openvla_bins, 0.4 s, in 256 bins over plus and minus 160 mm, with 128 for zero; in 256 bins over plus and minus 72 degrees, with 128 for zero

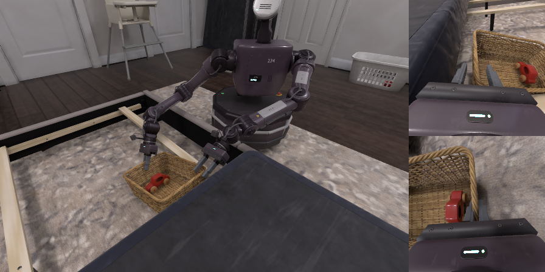R -300 162 1033, -13 99 -7, -65 -3 76, 8. L -15 146 818, -62 74 -26, -64 -30 71, 45. Camera 829, 1 -81 -58

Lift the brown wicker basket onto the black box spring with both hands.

128 128 128 128 128 128 0 130 137 132 128 128 128 105
